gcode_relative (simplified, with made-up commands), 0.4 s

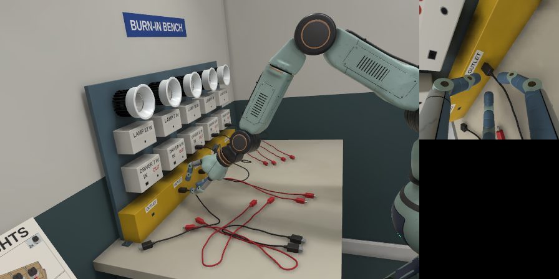R 657 79 879, 80 -1 -60, -60 0 -80, 33, tips 0 -25 146, 22 12 146, -22 12 147. Base. Camera 180 926 1298, 41 -87 -27, -91 -39 -13

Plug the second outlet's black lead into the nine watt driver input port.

G91 G1 X-23.1 Y43.7 Z15.9 A-4.4 B6.8 C4.2 S34.3
